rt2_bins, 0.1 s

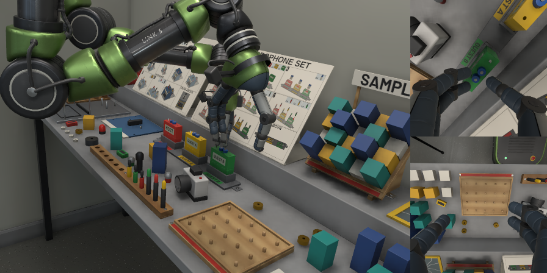R 329 -399 272, 0 0 -100, -10 99 0, 83, tips 0 -50 145, 12 50 147, -12 50 147. L 543 -126 124, -6 -6 -100, 86 51 -8, 20, tips 0 19 145, 12 -19 147, -12 -18 147. Base. Camera -111 -848 501, 59 73 -36, 79 -60 8

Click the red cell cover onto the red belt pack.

0 128 128 128 128 128 128 87 128 128 128 128 128 128 128 128 128 121 146 129 128 128 132 214 128 128 128 128 128 128 128 128 128 128 128 128
